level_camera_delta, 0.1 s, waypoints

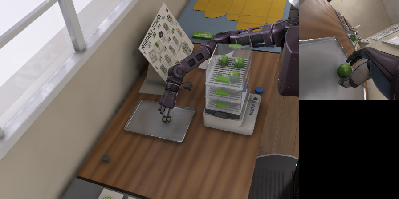R -58 1024 989, -35 90 -25, -13 -31 -94, 45, tips 13 10 105, 20 68 105, 5 68 106, -8 34 55, -18 32 50. Base. Camera 1057, -9 67 73, 99 13 0

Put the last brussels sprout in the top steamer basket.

R500504500500500500497t500505500i500498500m500497500l500500499 B500499500
